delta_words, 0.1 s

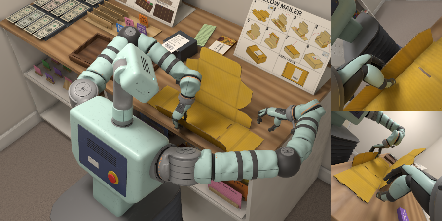R 268 1343 1172, -36 93 8, -73 -34 60, 35, tips 13 16 105, 17 63 105, 4 63 105. L -44 1396 1258, 17 97 19, 65 -25 72, 19, tips 13 -23 104, 18 -55 105, 3 -56 105. Base. Camera 2230, -6 72 69, 100 8 0

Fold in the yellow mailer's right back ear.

R right 0 open 1t500501500i500500500m500500500 L right 2 down 14 away 2 tipaway 0 close 10t500495499i500503499m500502500 B500500500
